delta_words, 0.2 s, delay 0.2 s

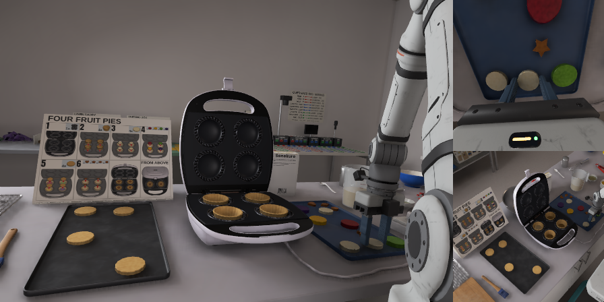R 392 302 692, 0 100 0, 96 0 29, 45. Base. Camera 327, 1 15 99, 100 -7 0

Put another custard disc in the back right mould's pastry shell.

R left 36 up 61 away 18 tipaway 0 close 4 B500500500
